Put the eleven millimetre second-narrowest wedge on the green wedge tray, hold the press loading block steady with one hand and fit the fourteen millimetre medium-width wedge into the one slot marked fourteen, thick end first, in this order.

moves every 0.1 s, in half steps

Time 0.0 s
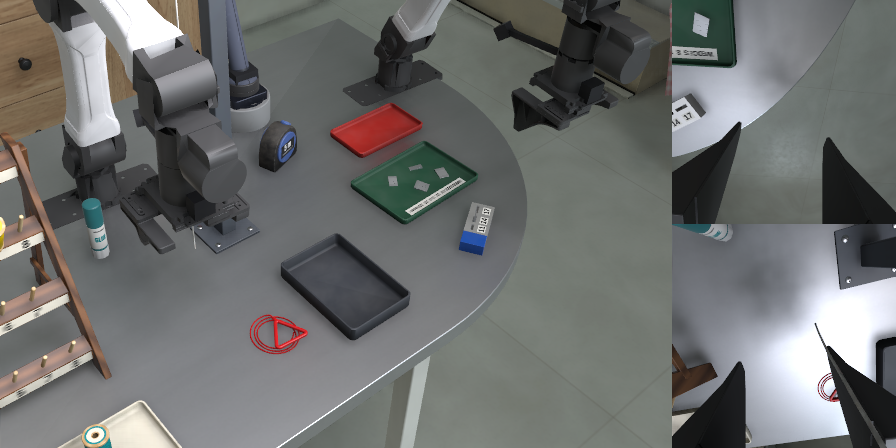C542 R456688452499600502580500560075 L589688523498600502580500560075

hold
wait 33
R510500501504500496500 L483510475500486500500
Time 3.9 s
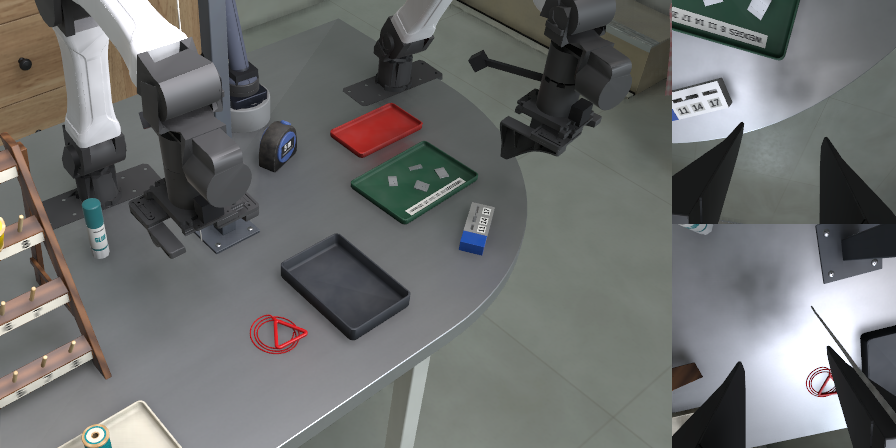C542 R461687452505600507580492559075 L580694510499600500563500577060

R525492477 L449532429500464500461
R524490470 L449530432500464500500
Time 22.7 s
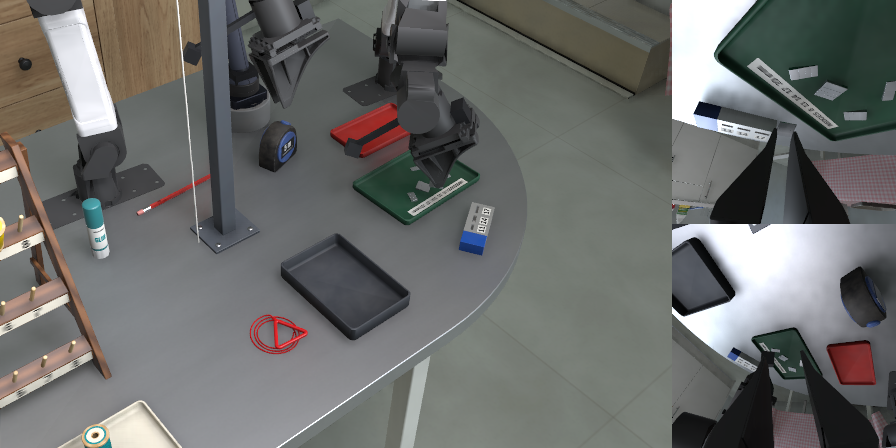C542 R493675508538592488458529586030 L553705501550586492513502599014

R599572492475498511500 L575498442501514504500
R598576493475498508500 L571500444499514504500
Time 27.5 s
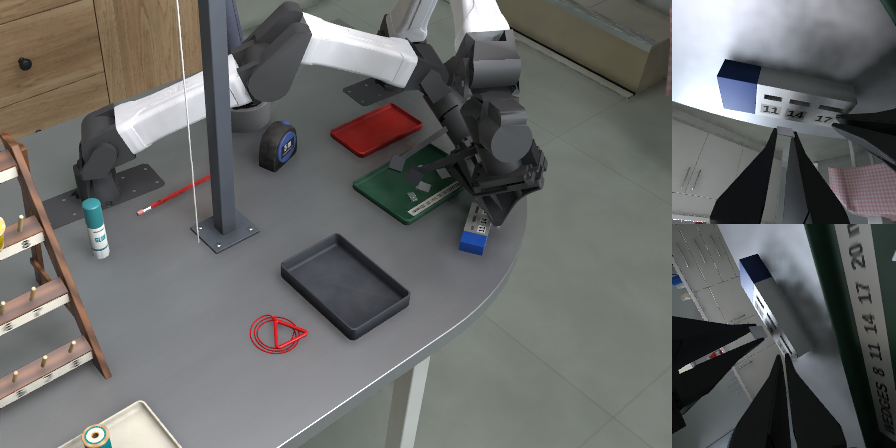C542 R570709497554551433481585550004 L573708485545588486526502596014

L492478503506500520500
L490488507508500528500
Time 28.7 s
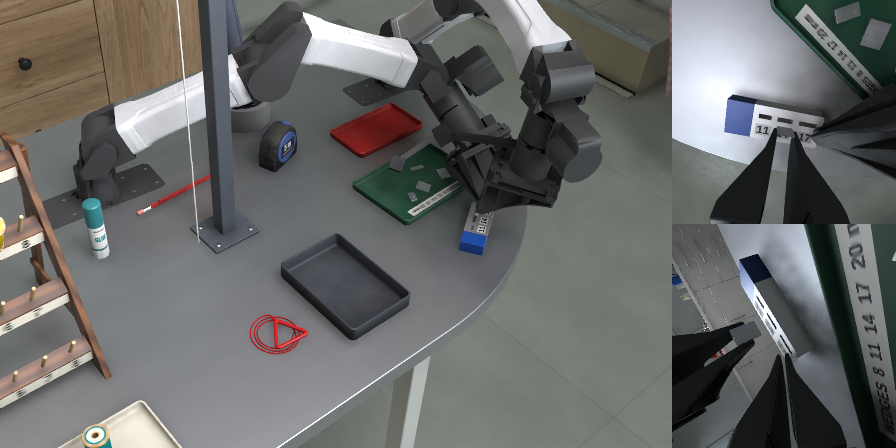C542 R570709497554551433481585550004 L566705489488599502525501597014

hold
L496506499501500501500
L490512499501502501500
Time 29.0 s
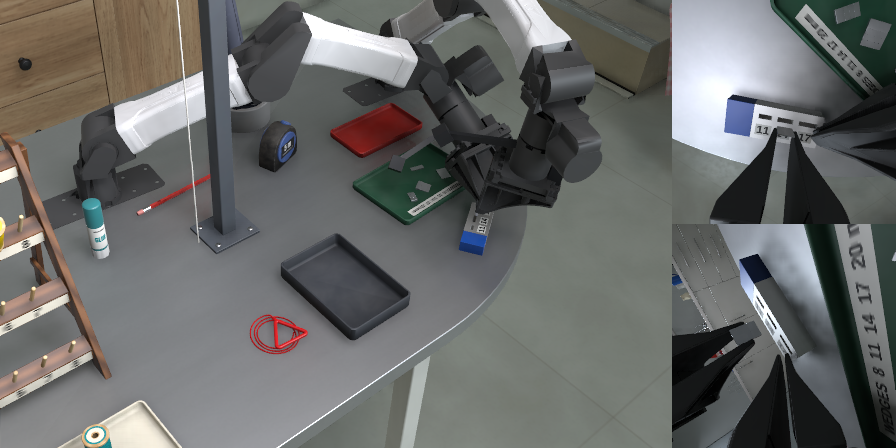C542 R570709497554551433481585550004 L565706489488599502526501597014

L494512500501502501500
L493512501
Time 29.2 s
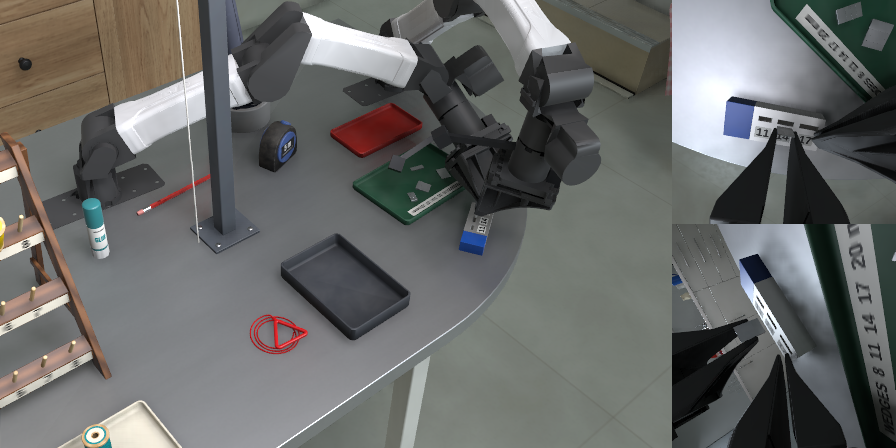C542 R570709497554551433481585550004 L565706489488599502526501597014

hold
hold
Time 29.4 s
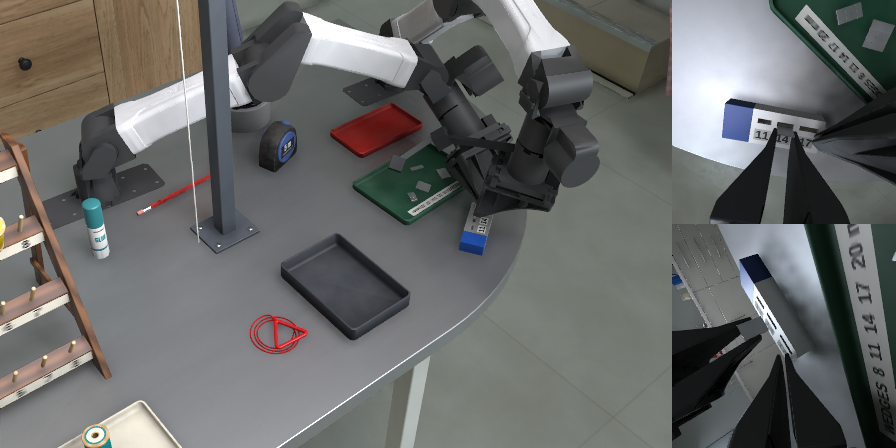C542 R570709497554551433481585550004 L565707489488599503526501596014

L494504500501502501500
hold
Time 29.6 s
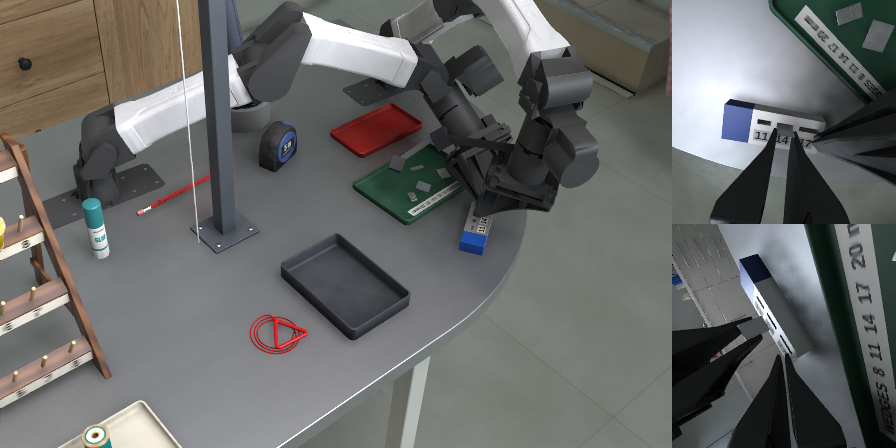C542 R570709497554551433481585550004 L564707489488599503527500596014

hold
L504504501
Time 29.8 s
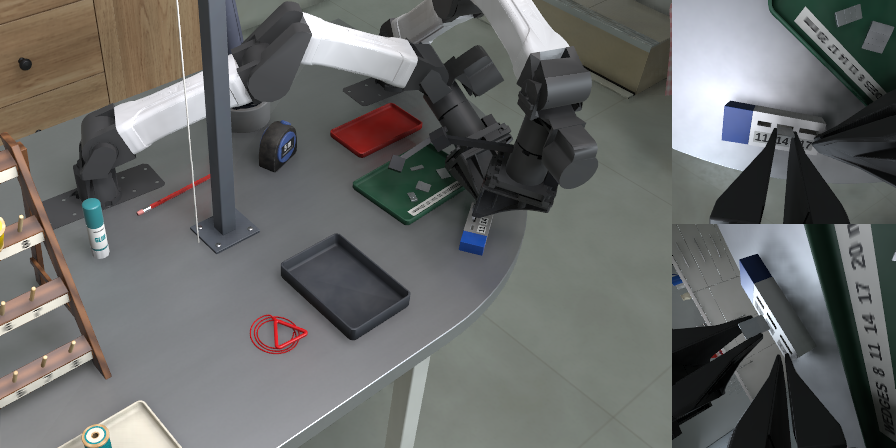C542 R570709497554551433481585550004 L565707489488599503527500596014

L508506503501498501500
L503508503
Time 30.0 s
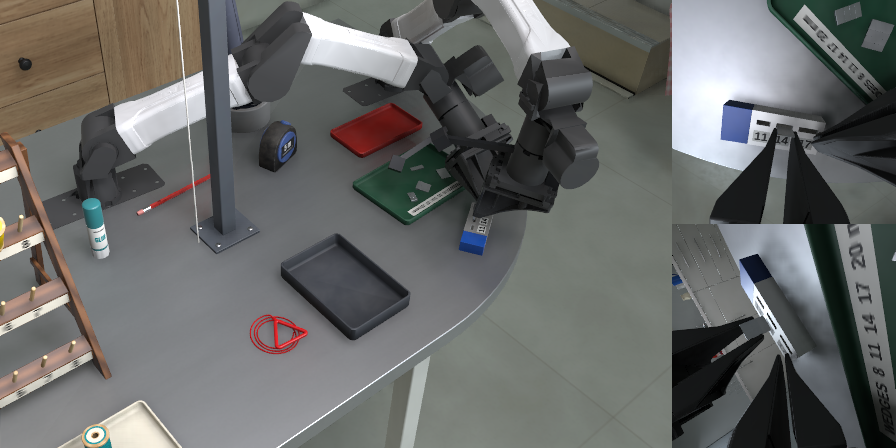C542 R570709497554551433481585550004 L565708489487599503526500597014

L501510501
L501514501
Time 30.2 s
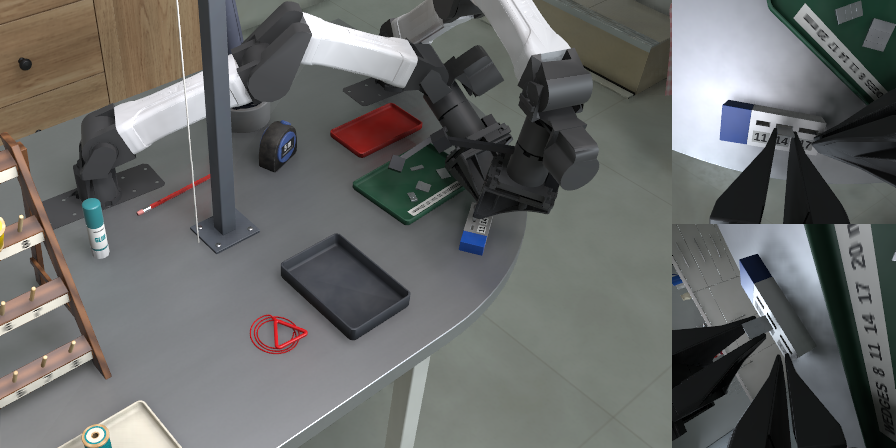C542 R570709497554551433481585550004 L565708489488599503526500597014

L501514501
L500510503
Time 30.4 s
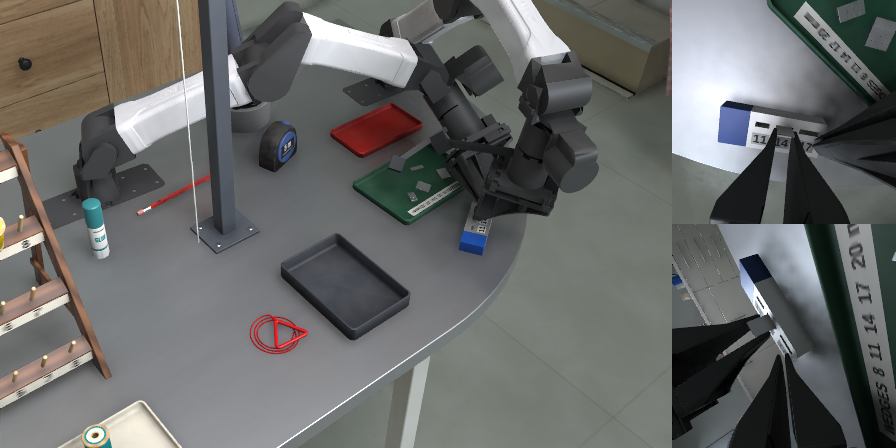C542 R570709497554551433481585550004 L565709489487599504526500597014

hold
hold
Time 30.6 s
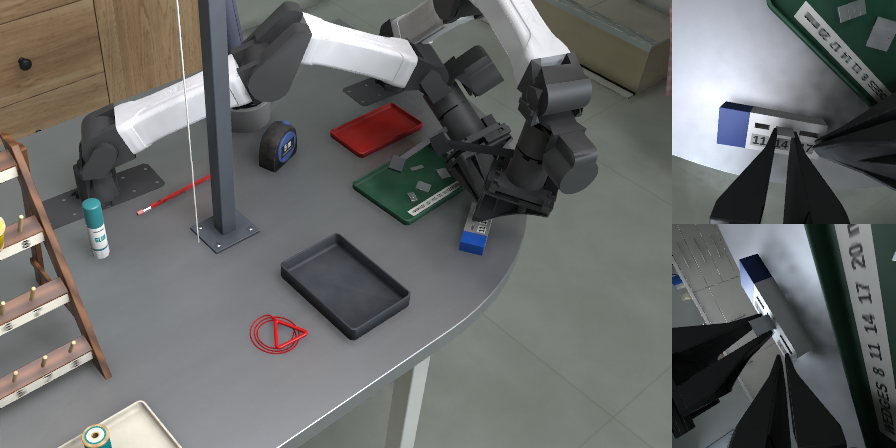C542 R570709497554551433481585550004 L565709489487599503526500597014

hold
L517506494497498494500
L530510490494498489500
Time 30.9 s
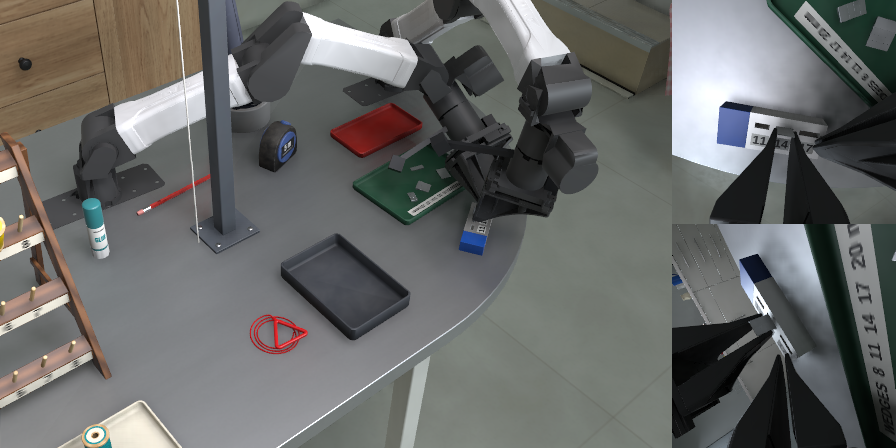C542 R570709497554551433481585550004 L566710489488599503526500597014

L531510489
L527508490
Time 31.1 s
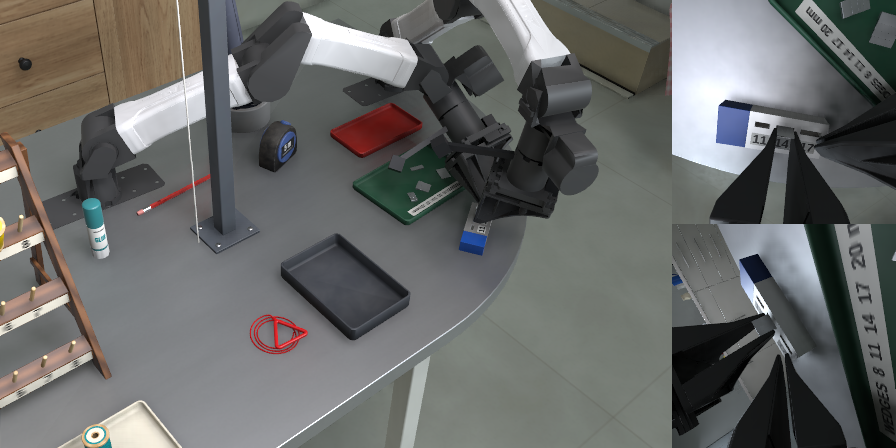C542 R570709497554551433481585550004 L566710489489599503526500597014

L521506493496498493500
L516508496497498497500
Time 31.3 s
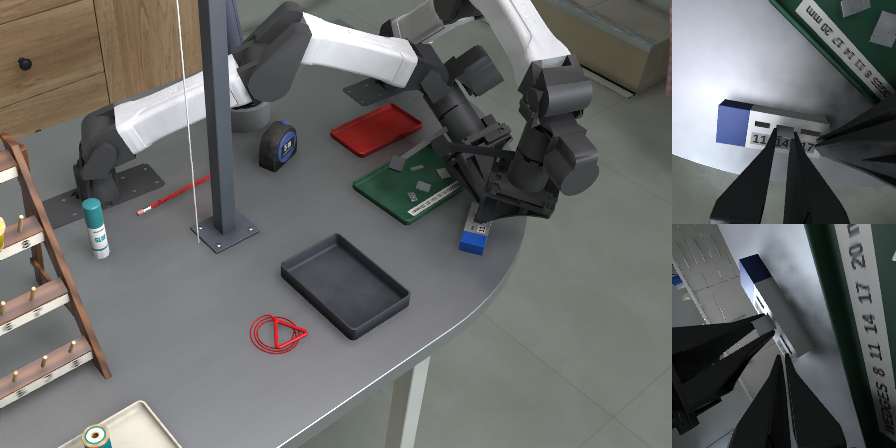C542 R570709497554551433481585550004 L566710489489599503526500597014

L508512500499500499500
L503514500501500499500
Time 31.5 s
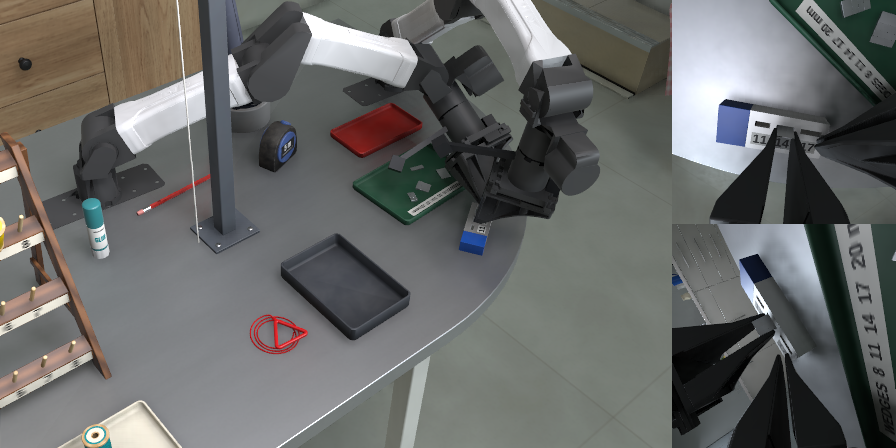C542 R570709497554551433481585550004 L566710489488599503526501597014

L503514503
hold
L506514503503500500500
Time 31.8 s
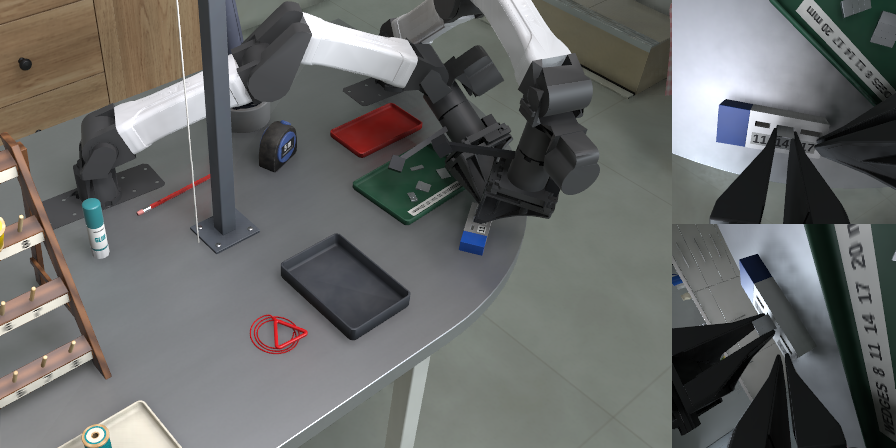C542 R570709497554551433481585550004 L566710489488599502526501597014

hold
hold
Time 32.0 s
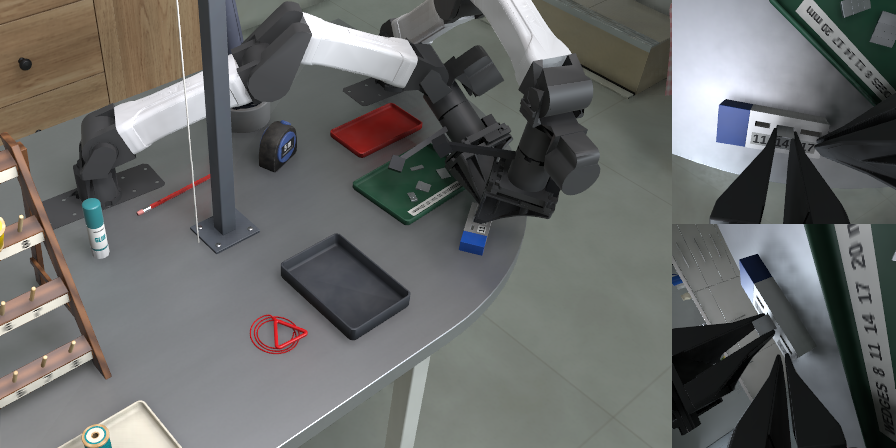C542 R570709497554551433481585550004 L566710489487599503526501597014

L500500500500500500500
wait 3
L503502500500500500508
